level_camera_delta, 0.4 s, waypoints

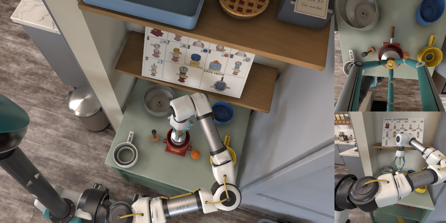R 50 1256 405, -1 100 0, 74 0 -67, 22, tips 0 -16 199, 17 10 199, -13 10 199. Base. Camera 1474, 0 93 38, 100 0 0

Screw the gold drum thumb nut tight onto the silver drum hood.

R500500502500599500497t500527489i465481483m529477484 B500500500
